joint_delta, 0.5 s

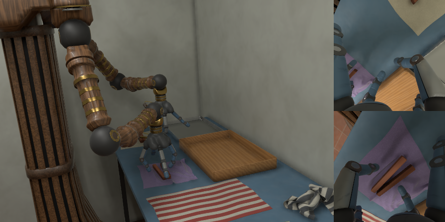R joints 85 38 -131 122 28 -94 55, 389 -161 33, 0 0 -100, 100 0 0, 84, tips 0 -52 179, 145 0 159, 0 52 179, -146 0 157. L joints 54 46 -107 119 44 -99 -22, 481 99 119, 0 0 -100, 0 100 0, 42, tips 0 31 179, 146 0 157, 0 -30 178, -144 0 159. Torso joints 513. Base. Camera 98 -1669 725, 22 94 -26, 97 -25 -8

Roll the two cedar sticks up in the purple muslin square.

R500501497491499509498499t500501500i502500498m500500500r500500500 L500500500500500500500501t500500500i500500500m500500500r498500498
